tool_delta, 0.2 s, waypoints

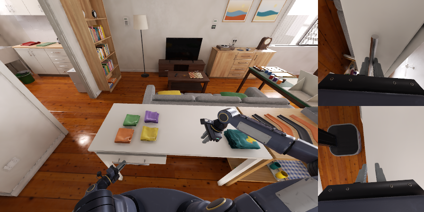R 280 594 357, -24 97 1, 4 0 100, 22. L -258 838 308, 54 22 81, 1 -97 26, 12. Base. Camera 1595, 0 66 75, 100 0 0

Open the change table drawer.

R500500500 L496499494500500500488 B500500500
